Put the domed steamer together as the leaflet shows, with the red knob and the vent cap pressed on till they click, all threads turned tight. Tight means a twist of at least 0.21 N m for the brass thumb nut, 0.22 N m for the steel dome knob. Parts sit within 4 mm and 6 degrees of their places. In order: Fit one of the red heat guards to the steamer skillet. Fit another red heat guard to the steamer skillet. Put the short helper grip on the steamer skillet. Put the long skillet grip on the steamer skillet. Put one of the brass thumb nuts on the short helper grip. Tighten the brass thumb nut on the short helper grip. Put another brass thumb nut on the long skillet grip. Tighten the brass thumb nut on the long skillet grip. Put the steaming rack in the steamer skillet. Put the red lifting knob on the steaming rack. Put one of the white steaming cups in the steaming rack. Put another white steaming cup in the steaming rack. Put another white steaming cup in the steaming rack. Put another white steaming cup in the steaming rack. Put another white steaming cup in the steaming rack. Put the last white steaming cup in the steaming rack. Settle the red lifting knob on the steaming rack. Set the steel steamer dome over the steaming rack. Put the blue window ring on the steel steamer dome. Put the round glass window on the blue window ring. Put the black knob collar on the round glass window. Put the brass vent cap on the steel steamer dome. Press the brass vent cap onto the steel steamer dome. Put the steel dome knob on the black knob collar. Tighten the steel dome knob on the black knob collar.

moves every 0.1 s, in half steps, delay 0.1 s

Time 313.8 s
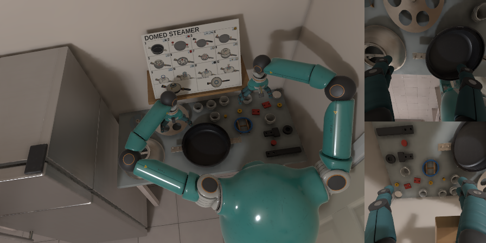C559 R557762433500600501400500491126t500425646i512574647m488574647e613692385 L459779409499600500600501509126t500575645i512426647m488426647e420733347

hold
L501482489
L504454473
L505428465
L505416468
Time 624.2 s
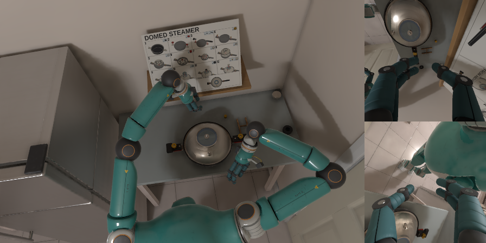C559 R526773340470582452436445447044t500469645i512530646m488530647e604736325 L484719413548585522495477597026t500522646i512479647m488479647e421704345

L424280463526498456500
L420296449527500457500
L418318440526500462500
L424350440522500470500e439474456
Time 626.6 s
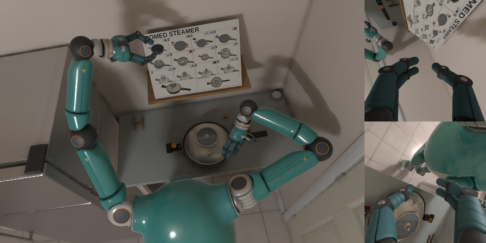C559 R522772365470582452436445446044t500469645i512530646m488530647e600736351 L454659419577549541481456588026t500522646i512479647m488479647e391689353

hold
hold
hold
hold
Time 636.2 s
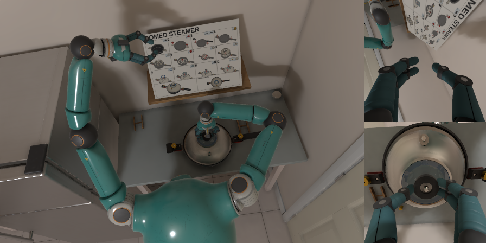C559 R496798405498600499401498489042t500471645i512530646m488530647e570747389 L454659420577549541481456588026t500522646i512479647m488479647e391689353

R500500500
hold
hold
hold
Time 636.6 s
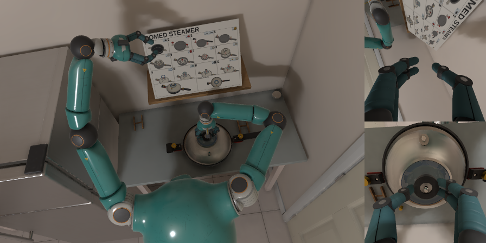C559 R496798405498600499401498489042t500471645i512530646m488530646e570747389 L454659420577549541481456588026t500522646i512479647m488479647e391689354

hold
hold
Rt500511498i500491498m500491499
R500498500t500503500i500497500m500497500
R500496500t500499500i500501500m500501500
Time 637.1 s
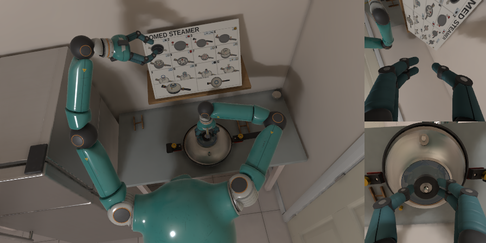C559 R496798405498600499401498489043t500470645i512530646m488530647e570747389 L454659420577549541481456588026t500522646i512479647m488479647e391689353

R500490500t500498500i500502500m500502500
R500474500t500497500i500504500m500504500
R500458500t500496500i500505500m500505500
R500468500t500495500
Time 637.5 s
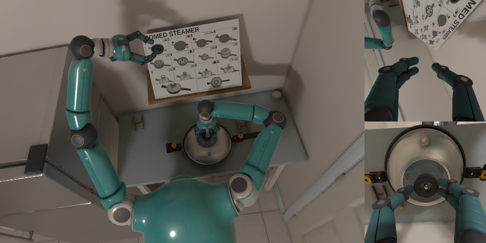C559 R496792405498600499401498489049t500467646i512533647m488533647e569744389 L454659420577549541481456588026t500522646i512479647m488479647e391689353

hold
hold
hold
R518492529503504500500t500504500i500496500m500495500
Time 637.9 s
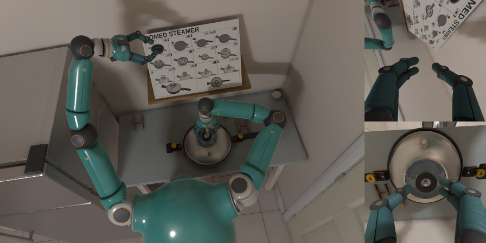C559 R496791405498600499401498489055t500463645i512536647m488536647e569743389 L454659420577549541481456588026t500522646i512479647m488479647e391689354

R535488559507508502500t500512500i500488500m500488500
R547506581510510502500t500512500i500488500m500488500
R554526593512512503500t500501500i500499500m500499500
R555536594522512505500t500505499i500496499m500495499
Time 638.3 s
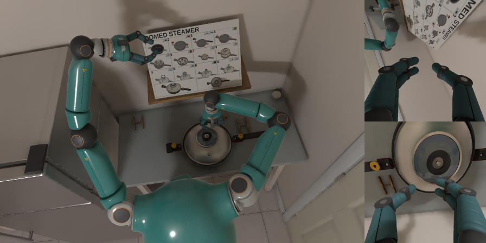C559 R507793424496600508400496497038t500472646i512527647m488527647e574745386 L454659420577549541481456588026t500522646i512479647m488479647e391689353

R557536593535512505500t500503500i500496500m500496500
R557536590545510508500t500506499i500495499m500495499
R556540589547510508500t500509497i500492498m500492498
R549554584539510507500t500501500i500498500m500499500
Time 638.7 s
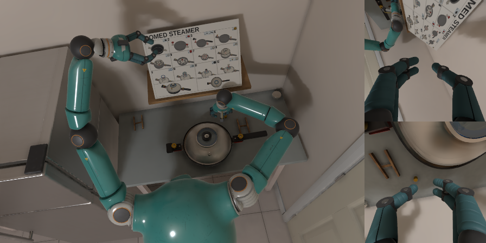C559 R520801445493592538400491503024t500480644i512521645m488520646e583749379 L454659419577549541481456588026t500522646i512479647m488479647e391689353

R540570573525512506500t500503500i500497500m500497500
R526588548500512503500t500497502i500502501m500502501e492536509
R512600524480510501500e472536525
R500574510468506498500
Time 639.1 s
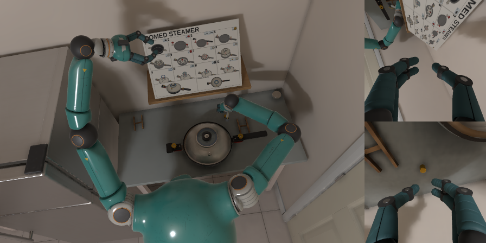C559 R525818454494593537401490511026t500478645i512521646m488521646e582757381 L454659420577549541481456588026t500522646i512479647m488479647e391689353

R498540504466504496500
R498514501480502498500t500499500
R499504498
hold
